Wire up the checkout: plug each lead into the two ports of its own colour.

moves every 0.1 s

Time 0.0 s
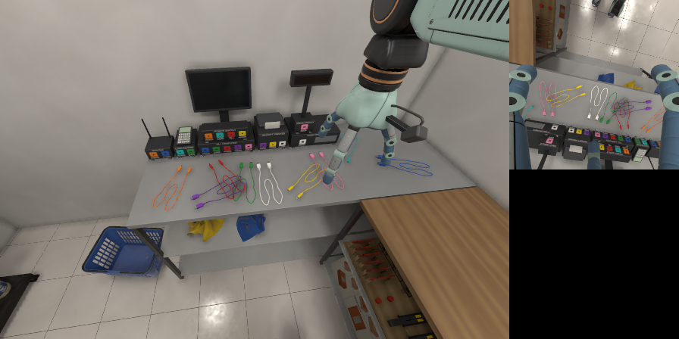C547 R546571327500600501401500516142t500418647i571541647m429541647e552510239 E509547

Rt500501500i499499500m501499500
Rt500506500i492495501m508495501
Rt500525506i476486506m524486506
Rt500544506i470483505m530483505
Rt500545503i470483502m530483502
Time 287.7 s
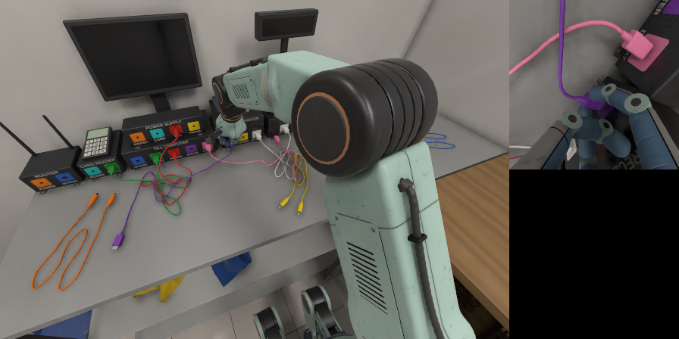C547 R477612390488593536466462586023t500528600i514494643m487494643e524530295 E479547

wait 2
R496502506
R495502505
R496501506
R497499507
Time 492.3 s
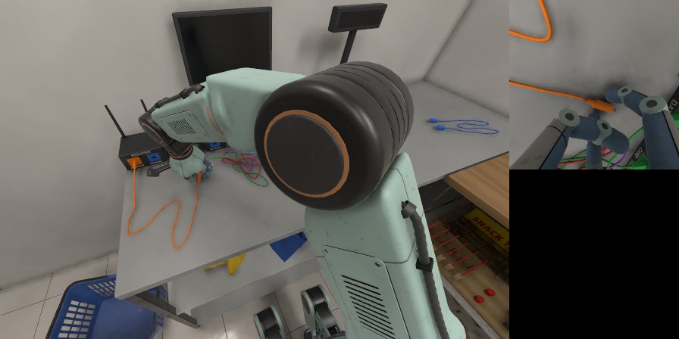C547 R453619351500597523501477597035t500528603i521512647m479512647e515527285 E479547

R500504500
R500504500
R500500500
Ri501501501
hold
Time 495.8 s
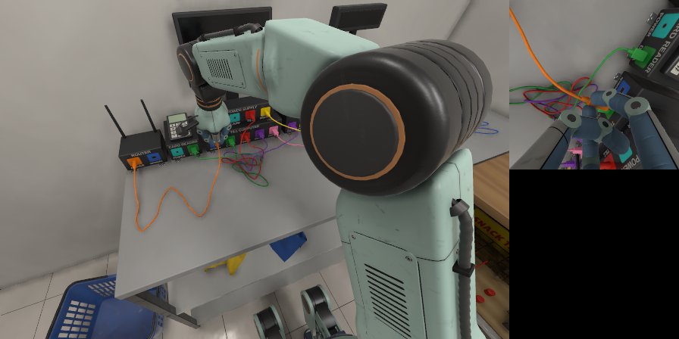C547 R470594371493597524474475593016t500528602i509498644m490499644e525524286 E479547

R509493534501493500500
R500501528501497499500
R496505520
R496504512
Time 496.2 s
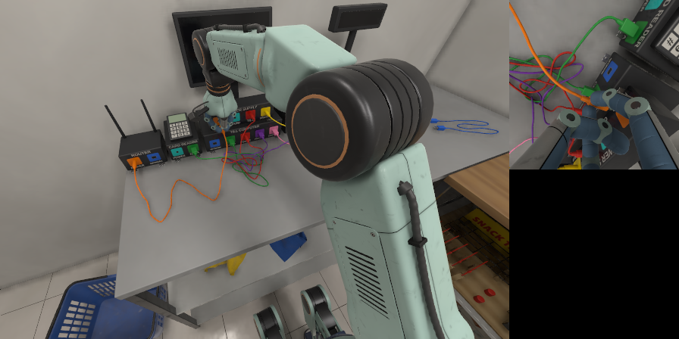C547 R472593383492597524468475591016t500528602i509498644m490499644e522530293 E479547

R497502506
hold
hold
hold
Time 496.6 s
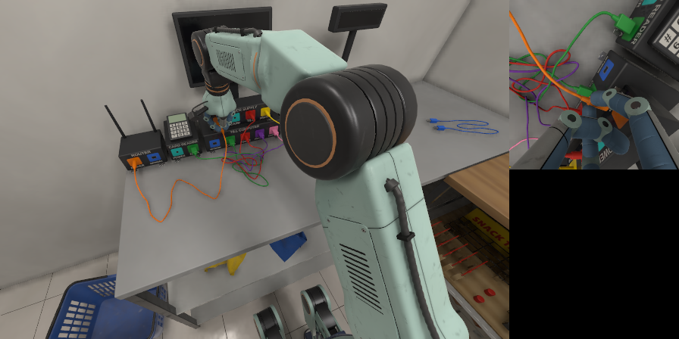C547 R472594384492597524468474591016t500528602i509498644m490499644e521531295 E479547

R499499503500502501500
R498499507500504501500
R498500507
R498501505
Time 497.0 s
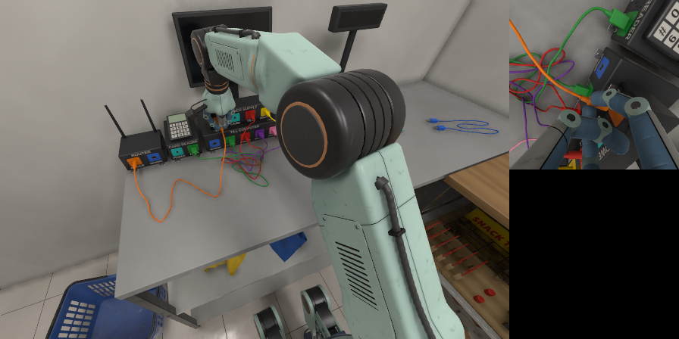C547 R471594387492597524471474592016t500528602i509498644m490499644e520533296 E479547

R498500505
R498500505
R498500505
R499500504
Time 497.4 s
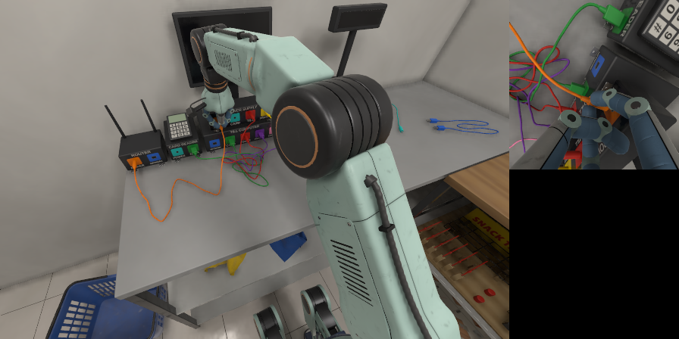C547 R470594389492597524471474592016t500528603i509498644m490498644e519535298 E479547

R499499503
R499498503500500501500
R498498503501500501500
R499497504
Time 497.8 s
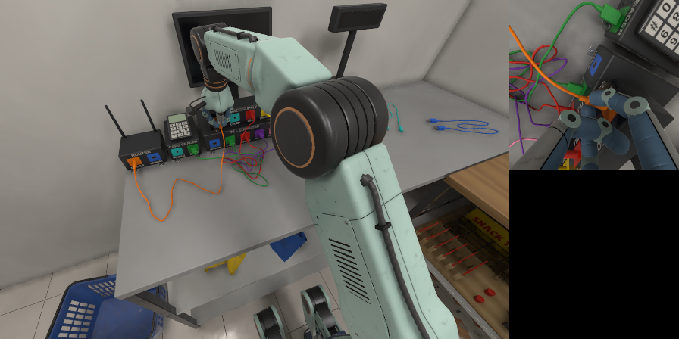C547 R470593390491597525471474592016t500528602i509497643m490497643e519536299 E479547

hold
hold
hold
hold
hold
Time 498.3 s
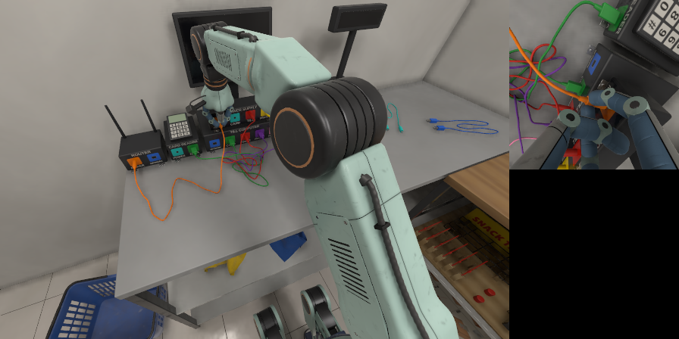C547 R470593390491596525471474592016t500528602i510496643m490497643e519536300 E479547

hold
R499500502501500501500
hold
R498499503502500500500
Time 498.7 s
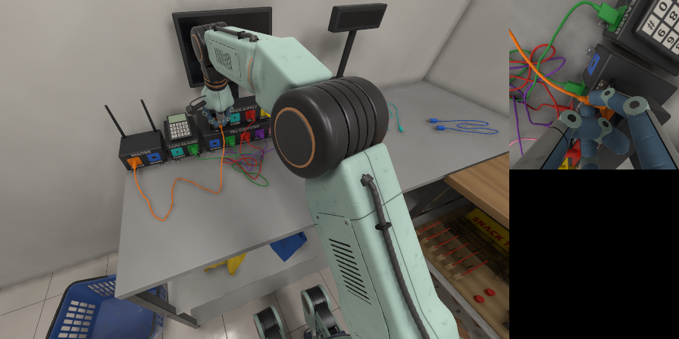C547 R469593390490596525471473592017t500528602i509496643m490496643e519536299 E479547

R498500503
hold
R500501503501500501500
R501500503
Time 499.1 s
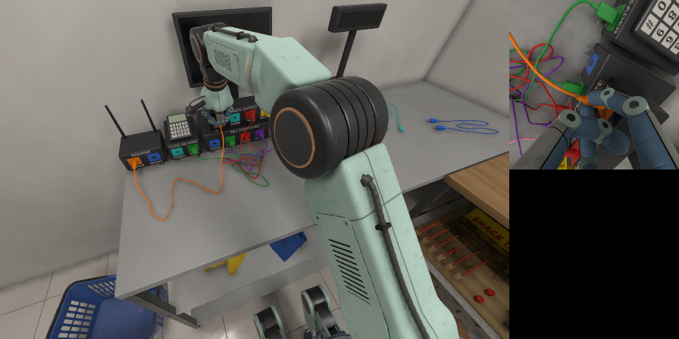C547 R469593390490596527471472592017t500528602i509495643m490495643e519536299 E479547

R501499503
R500499503501500500500
R499500502
R498500502
